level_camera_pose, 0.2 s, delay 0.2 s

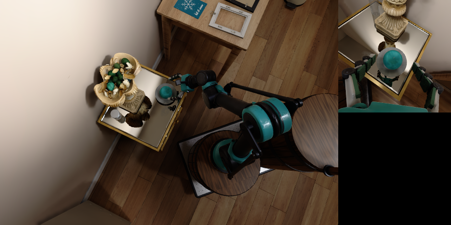R 11 1190 381, -65 76 3, 4 0 100, 102. Camera 1294, 0 98 20, 100 0 0
R503798345435576503504500600102

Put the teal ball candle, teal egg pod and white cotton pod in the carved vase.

R502800345436577502503500600102
